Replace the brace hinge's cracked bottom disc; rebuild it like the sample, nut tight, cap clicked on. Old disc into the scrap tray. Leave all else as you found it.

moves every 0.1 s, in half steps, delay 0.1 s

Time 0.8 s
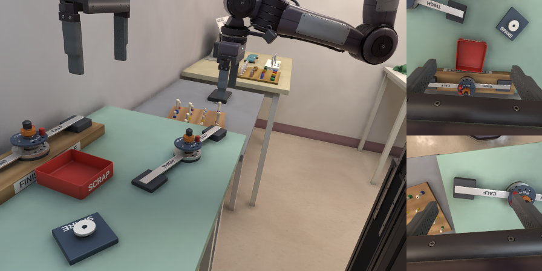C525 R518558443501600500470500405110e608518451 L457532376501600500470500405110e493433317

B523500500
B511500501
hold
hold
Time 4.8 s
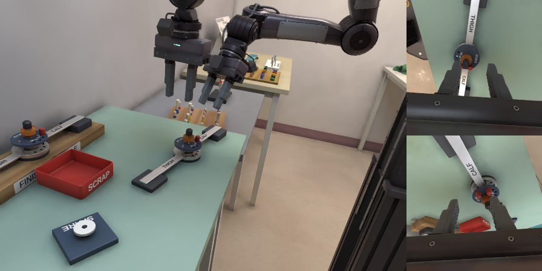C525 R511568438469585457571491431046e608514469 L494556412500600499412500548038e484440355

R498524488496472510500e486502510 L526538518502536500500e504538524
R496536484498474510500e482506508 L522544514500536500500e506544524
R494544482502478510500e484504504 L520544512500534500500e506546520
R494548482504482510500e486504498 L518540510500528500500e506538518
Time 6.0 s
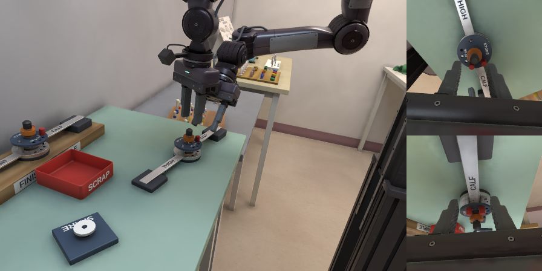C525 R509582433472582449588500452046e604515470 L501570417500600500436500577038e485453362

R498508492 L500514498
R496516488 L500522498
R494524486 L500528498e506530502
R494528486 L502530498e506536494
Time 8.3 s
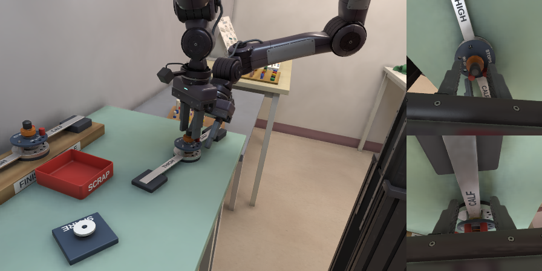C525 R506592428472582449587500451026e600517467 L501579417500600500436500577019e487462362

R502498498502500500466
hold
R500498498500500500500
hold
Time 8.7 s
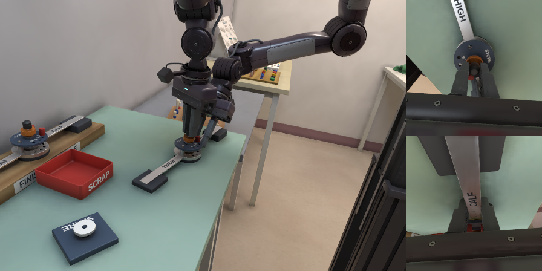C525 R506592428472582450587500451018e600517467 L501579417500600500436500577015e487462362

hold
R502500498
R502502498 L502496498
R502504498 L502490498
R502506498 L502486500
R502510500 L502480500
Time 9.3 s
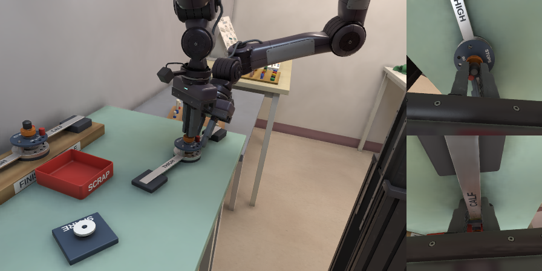C525 R506591427472581449588500452018e600517467 L500578417499600500436500577015e487462361

L502478502
L504478502
L504480502
hold
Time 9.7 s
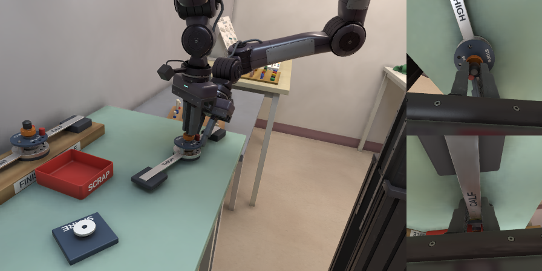C525 R506590427471580448588500452018e600517467 L500577417499600500436500577015e487461361

L502482502
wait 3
R506520504
R506522504 L502482502
R506524504 L502480502
R504516498 L502488496
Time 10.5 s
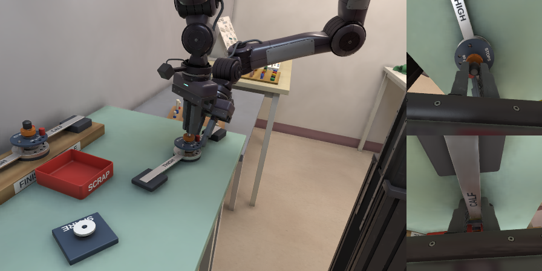C525 R506592428472581449587500452018e600517467 L501575418500600500436500577015e486459361

R504518498
L498498498
hold
hold
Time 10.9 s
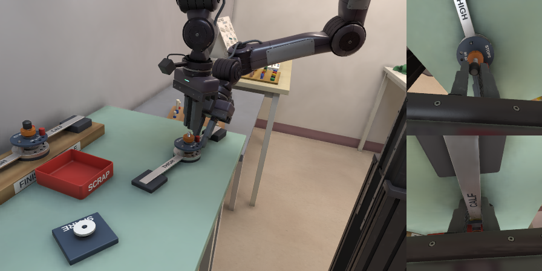C525 R506592428472581449587500452018e599517467 L501574417500600500436500577015e486459360

hold
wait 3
L498500500
hold
L500500498
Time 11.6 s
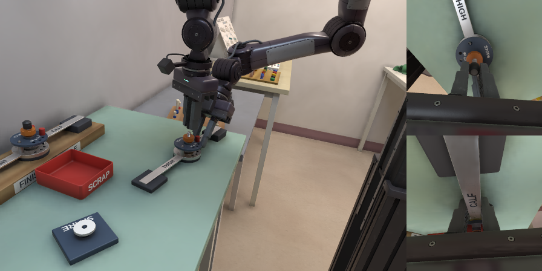C525 R506592428472581449587500452018e599517467 L501574417500600500436500577015e486459361

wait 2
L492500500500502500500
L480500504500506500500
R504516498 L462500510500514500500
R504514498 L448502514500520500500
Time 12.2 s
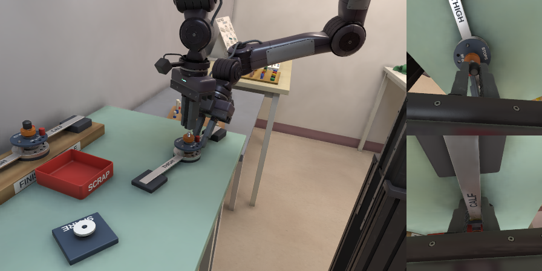C525 R506592428472581449588500452018e599517467 L498574418500600500439500579015e486459362

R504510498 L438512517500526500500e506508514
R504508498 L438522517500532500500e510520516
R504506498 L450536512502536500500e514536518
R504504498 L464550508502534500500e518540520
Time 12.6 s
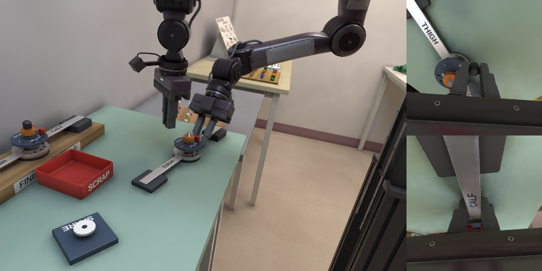C525 R506592428472581449588500452018e600516467 L483580422500600500461500592016e488463365

R504502498 L484556502500530502500
L496554500500526502500
L500544500502520500500
L502532498502514500500
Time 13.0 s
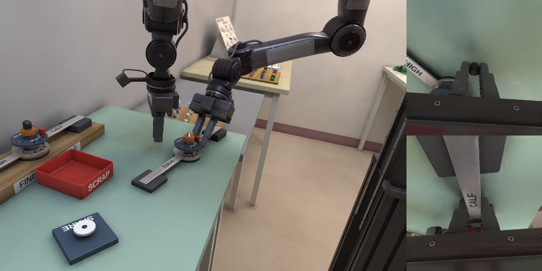C525 R506592428472581449587500451018e600517467 L480590423500600500478500598015e492470370

L502518496e512524504
L502508498500502502500e508520498
hold
L502500498500500500500
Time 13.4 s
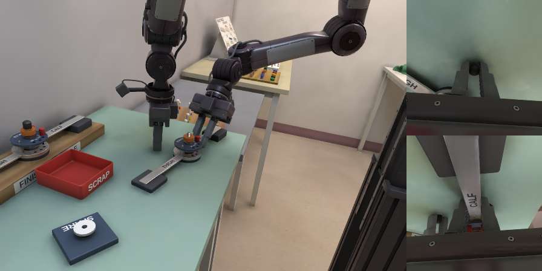C525 R506592428471581449587500451018e600517467 L480594423499600500483500599015e494473370

hold
hold
L502500498500500500521
hold
hold
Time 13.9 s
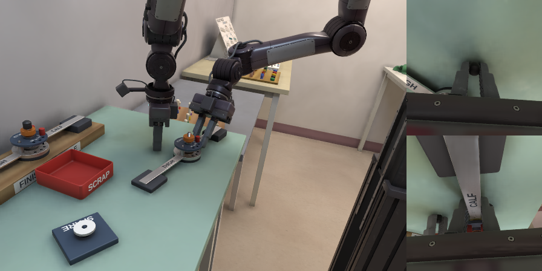C525 R506592428471581449587500451018e600517467 L480594423500600500483500599015e494473370

hold
L502500498
hold
hold
L502492498500504500500
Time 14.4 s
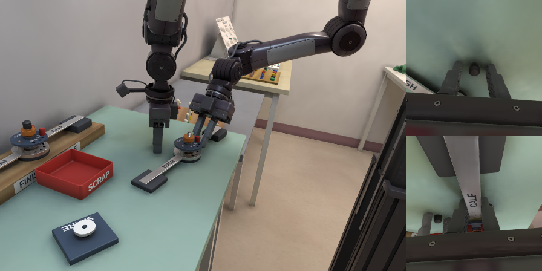C525 R506592428471581449587500451018e600517467 L480594423500600500483500599036e494473370

L502480498500508500500
L500464496500514500500
L502450496500522500500
L510442496500530500500
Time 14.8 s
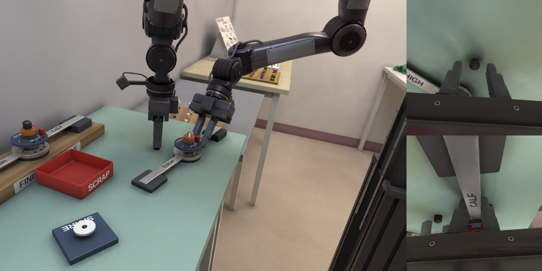C525 R506592428472581449587500451018e600517467 L481587423500600500494500600036e491468368

L520438494500536500500e480462476
L540448486500538500500e484472472
L558464480500538500500e488474480
L568482479500538500500
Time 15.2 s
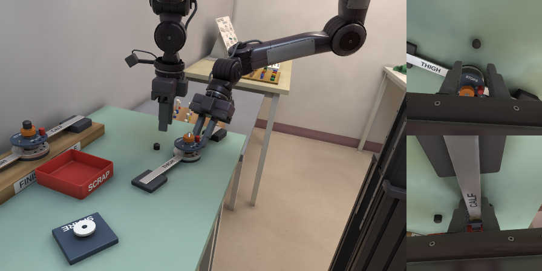C525 R506592428472581449587500451018e600516467 L489576420500600500522500597036e487460363

L566494481500538500500
L552498484500538498500
L532498490500540498500e500506496
L514500494500548500500e500504498
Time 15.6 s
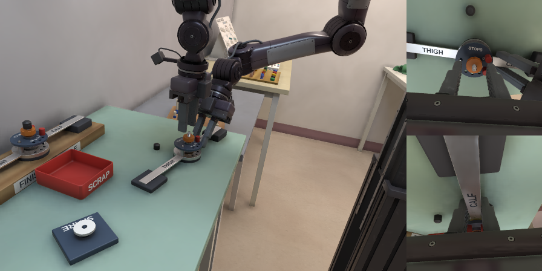C525 R506592428472581449587500451018e600516467 L500575417500600500554500584036e486458361

L506500496500552500500e500498502
L502498500500534500500
L502500498500512500500
L500500498
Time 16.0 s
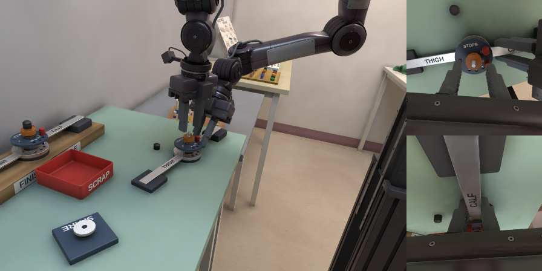C525 R506592428472581449587500451018e600516467 L500576417500600500571500571036e486458362

hold
hold
L502504498
L502510498
L502518498e504520498
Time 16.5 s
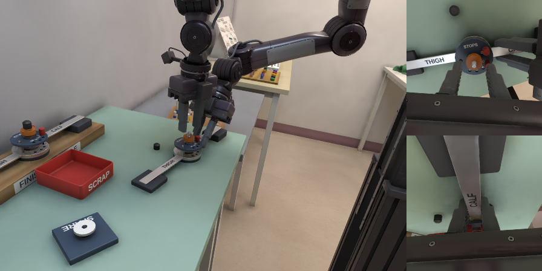C525 R506592428472581449587500451018e600516467 L500577417500600500570500571036e486459362

L502522498e506530496
L502520498e506528496
L500512498e504520496
L500504498500502500500e502510496
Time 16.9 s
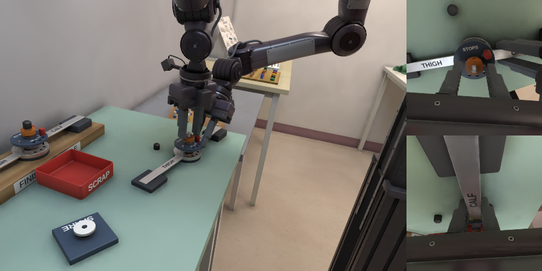C525 R506592428472581449587500451018e600516467 L500581417500600500570500571036e488464361

hold
L502500498
hold
hold
hold
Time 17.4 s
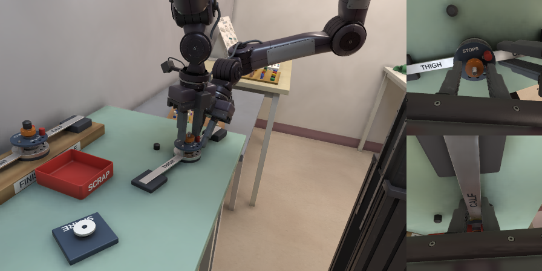C525 R506592428472581449587500451018e600516467 L500581417500600500571500570036e488465361

hold
L504498498
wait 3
L500500498500500500464
hold
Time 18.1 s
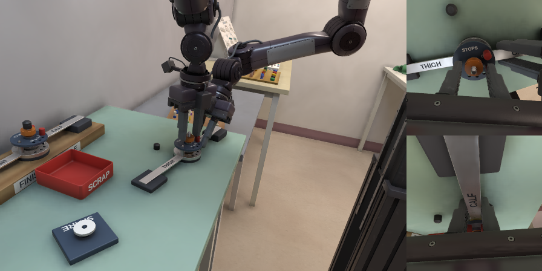C525 R506592428472581449587500451018e600516467 L500581417500600500571500570036e488465361

hold
hold
hold
L502498498
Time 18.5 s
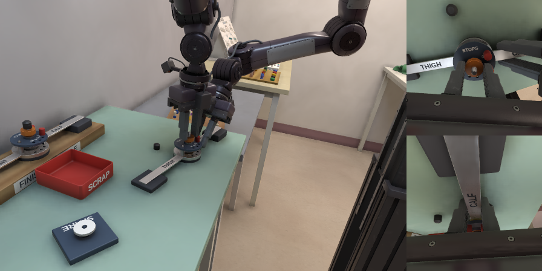C525 R506592428472581449587500451018e600516467 L500581417500600500571500570026e488465361

L502498498500490500500
L502498498500472500500
L502498500500446502500
L502498500500416500500
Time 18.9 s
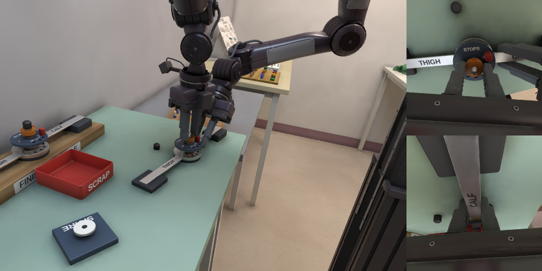C525 R506592428472581449587500452018e600516467 L500581417500600500547500588026e488467359

L502498500500398500500
L500498500500394502500
L500498500500392500500e510532482
L500498500500390500500
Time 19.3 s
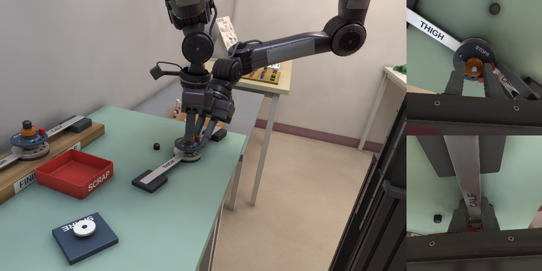C525 R506592428472581449587500451018e600516467 L500581417500600500478500598026e490475354

L500498500500390500500
L500498500500392500500
L500498500500392500500
L500498500500390500500e516526490
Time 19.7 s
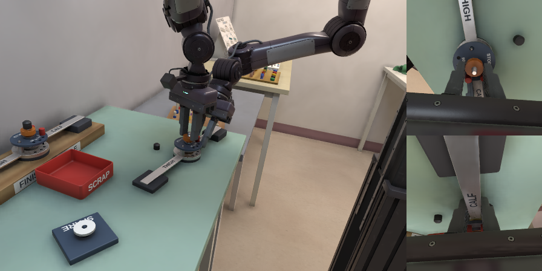C525 R506592428471581449587500451018e600517467 L500581417500600500413500550026e494482349

L502498500500390500500
L502498498500392500500
L502498498500392500500
L500498498500392500500
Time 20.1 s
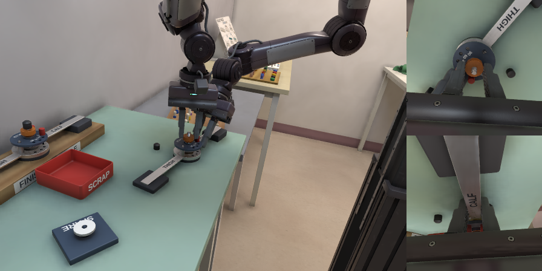C525 R506592428472581449587500451018e600516467 L500581417500600500408500460026e498489347

L500498498500392500500e518524494
L500498498500392502500
L502498498500392502500
L502498498500392500500
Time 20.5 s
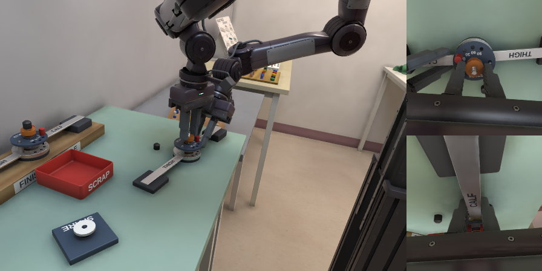C525 R506592428471581449587500451018e600516467 L500581417500600500457500410026e503494345

L502498498500408500500
L502498498500434500500e510510502
L502498498500462500500
L502498498500484500500
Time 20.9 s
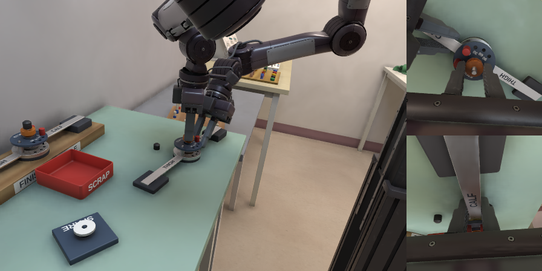C525 R506592428472581449587500451018e600516467 L500581417500600500508500400026e506498344

hold
hold
L502498498500500500510
hold
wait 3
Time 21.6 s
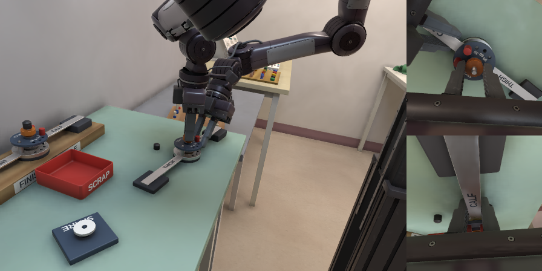C525 R506592428472581449587500451018e600516467 L500581417500600500510500401028e506498344

hold
L500498500500504500500
L500498500500528500500
L502500498500556500500
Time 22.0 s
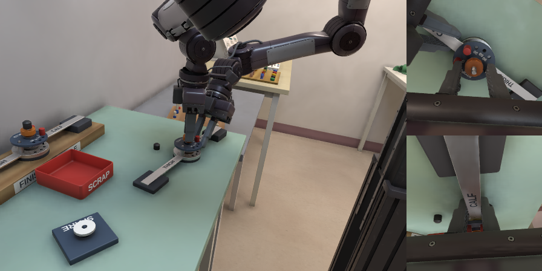C525 R506592428472581449587500451018e600516467 L500581417500600500506500400036e505497344

L502500498500582500500
L502498500500598500500
L502498500500606500500
L502498500500608500500e474468510
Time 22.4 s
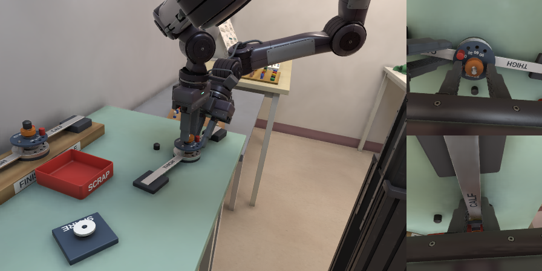C525 R506592428472581449587500451018e600516467 L500581417500600500436500423036e501493346

L500498500500608500500
L500498500500610500500
L502500498500610500500
L502498498500608500500
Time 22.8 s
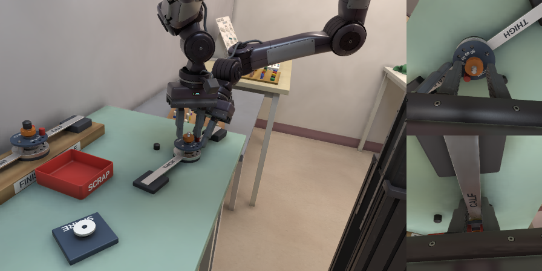C525 R506592428472581449587500451018e600516467 L500581417500600500401500485036e496486348

L502498498500608500500e480468516
L502498500500608500500
L502498500500608500500
L502498498500608500500
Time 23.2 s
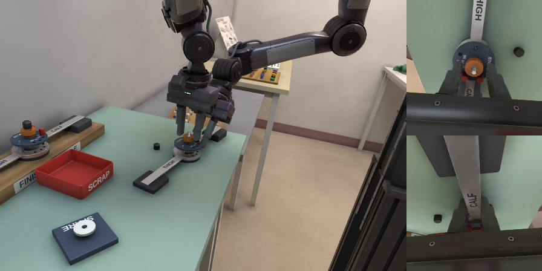C525 R506592428472581449587500451018e600516467 L500581417500600500429500570036e492480351

L502498498500608500500e484464520
L502500498500610500500
L502500498500610500500
L502498498500608498500
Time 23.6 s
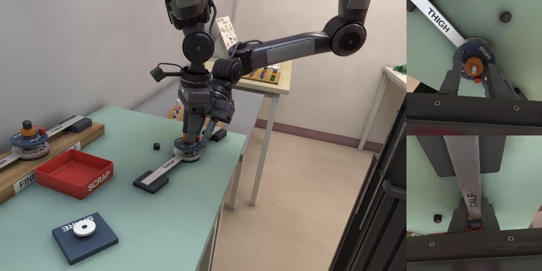C525 R506592428472581449587500451018e600516467 L500581417499600500504500600036e489472355

L502498500500608500500e490460528
L500498500500608500500
L500498498500608500500
L502498498500608500500e498480514
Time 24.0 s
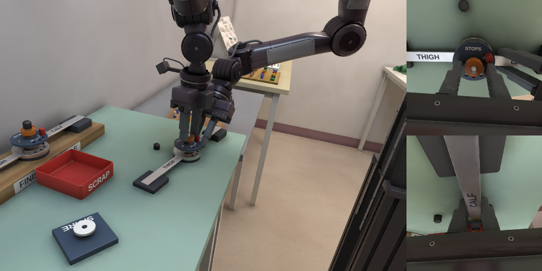C525 R506592428472581449587500451018e600517467 L500581417500600500569500573036e488464361

L502498498500608500500e500496502
L502498498500608500500e500500498
L500500498500608500500e500498502
L500500498500610500500e500498504
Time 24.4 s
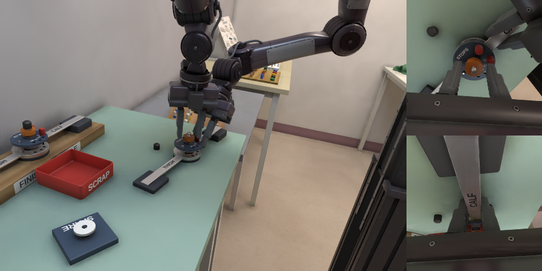C525 R506592428472581449587500451018e600516467 L500581417500600500600500499036e487463362

L500498500500610500500e500500502
L502498498500608500500e500504496
L502498498500608500500
L502500498500606500500
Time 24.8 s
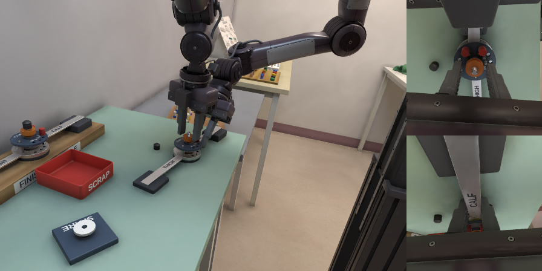C525 R506592428472581449587500451018e600516467 L500581417500600500567500426036e487462363

L500500500498590500500e502474524
L502498498498568500500
L502498498500538500500
L500500498500514500500
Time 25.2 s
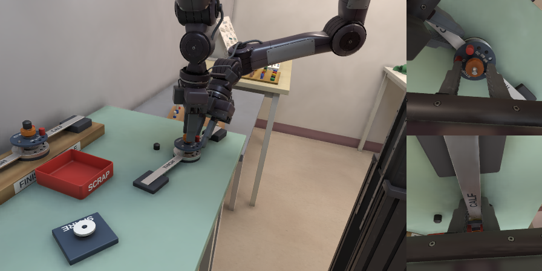C525 R506592428472581449587500451018e600516467 L500581417500600500512500401036e488458367

hold
L502498498
L502498498500498500464
hold
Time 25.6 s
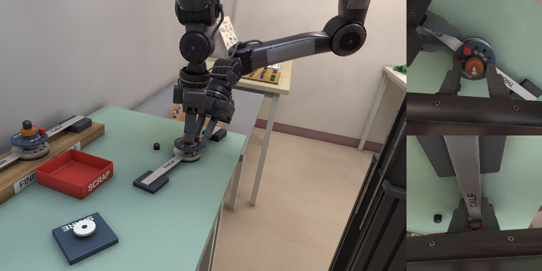C525 R506592428472581449587500451018e600516467 L500581417500600500510500400036e488457367

hold
hold
hold
hold
L502500498500496500500
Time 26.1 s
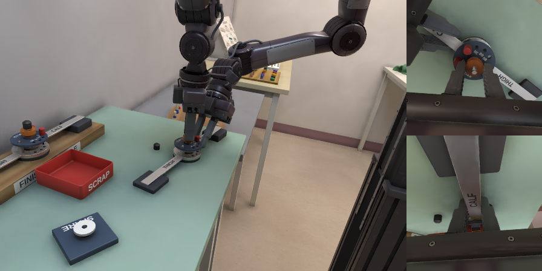C525 R506592428472581449587500451018e600516467 L500581417500600499510499401026e488458367

L502500498500474500500
L502500498500446500500
L502500498500418500500
L502500498502400500500
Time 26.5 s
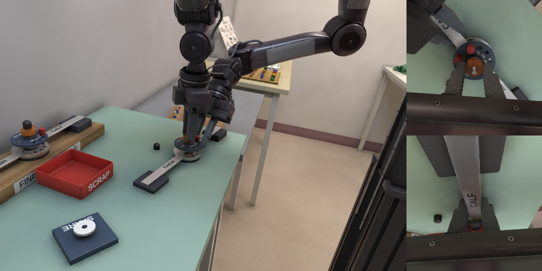C525 R506592428472581449587500451018e600516467 L500581417500600499547499412026e488461364

L502500498502392500500
L502500498502390500500
L502500498502392500500
L502500500500392500500
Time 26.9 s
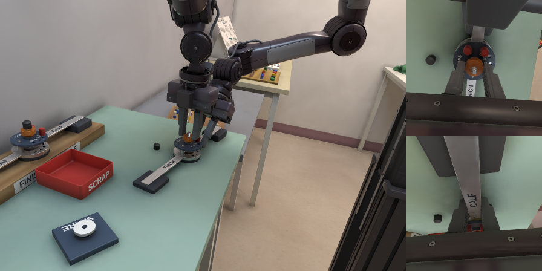C525 R506592428472581449587500451018e600516467 L500581417500600500596500474026e488469357

L502500500500390502500
L502500498500392502500
L502500498500392500500
L502500500500392502500
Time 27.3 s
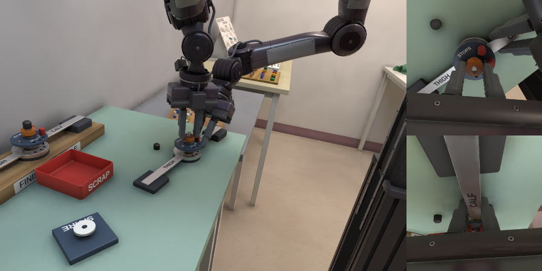C525 R506592428472581449587500451018e600516467 L500581417501600500579500562026e491477352

L502500500500392502500
L502500498500390502500
L502500498500392502500
L502500500500392502500
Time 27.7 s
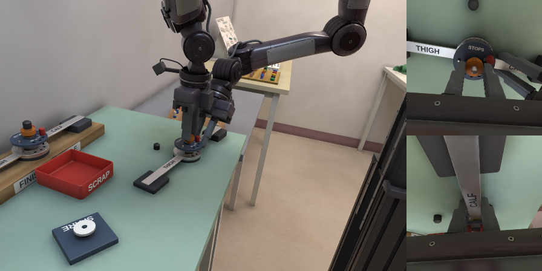C525 R506592428472581449587500451018e600516467 L500581417500600500508500600026e495485348

L502500500500392500500
L502500500500392500500
L502500500500390500500
L502500500500390500500e518522498
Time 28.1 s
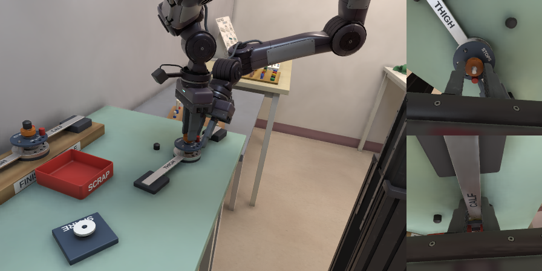C525 R506592428472581449587500451018e600516467 L500581417500600500440500580026e500491346

L502500500500392500500
L502500500500392500500
L502500500500392500500
L502500500500390500500
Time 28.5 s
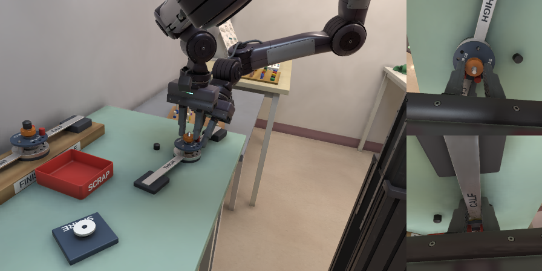C525 R506592428472581449587500451018e600516467 L500581417500600500401500510026e504496345

L502500500500390500500
L502500500500392500500
L502500500500392500500
L502500500500392500500
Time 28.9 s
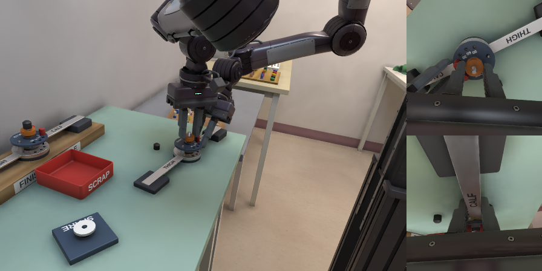C525 R506592428472581449587500451018e600516467 L500581417500600499433500426026e510502345

L502500500500390502500
L502500500500394502500
L502500500500410502500
L502500500500430500500
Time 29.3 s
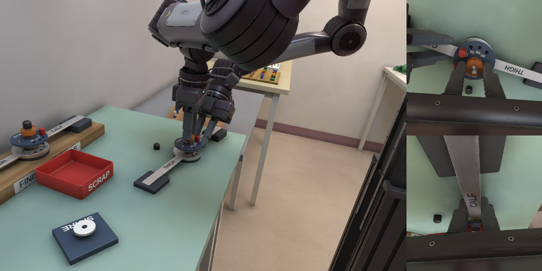C525 R506592428472581449587500451018e600516467 L500580417500600500499500400026e517506345

L502500500500462500500e504504502
hold
L502500500500498500500
hold
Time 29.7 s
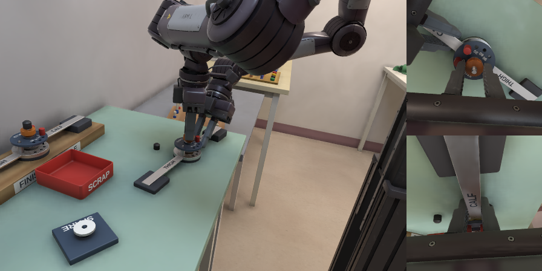C525 R506592428472581449587500451018e600516467 L500580417500600500510500401026e518507345

hold
L502500500500502500510
hold
hold
hold
